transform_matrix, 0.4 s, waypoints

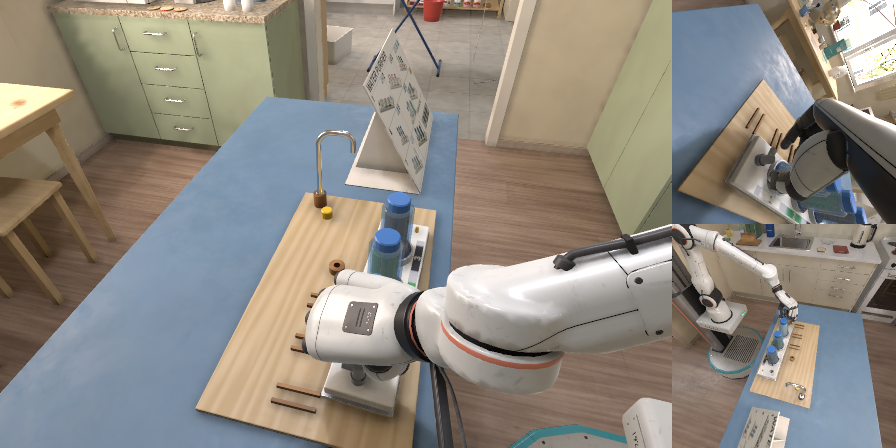R 605 7 100, -2 -38 -92, 100 -4 -1, 26, tips 21 34 176, 21 100 178, 9 62 103, -14 58 93, -30 56 83. Base. Camera 543 294 606, 22 -72 -66, -96 -28 -2
matrix: 0.034 0.999 -0.022 0.605 0.923 -0.040 -0.384 0.007 -0.384 -0.007 -0.923 0.100; gripper: 0.026; thumb: 0.021 0.034 0.176; index: 0.021 0.100 0.178; middle: 0.009 0.062 0.103; ring: -0.014 0.058 0.093; little: -0.030 0.056 0.083
base: 0.000 0.000 0.000

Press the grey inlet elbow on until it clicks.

matrix: 0.034 0.999 -0.025 0.586 0.922 -0.041 -0.384 0.007 -0.385 -0.010 -0.923 0.104; index: 0.021 0.099 0.178; middle: 0.009 0.062 0.105; ring: -0.014 0.057 0.094; little: -0.030 0.056 0.084
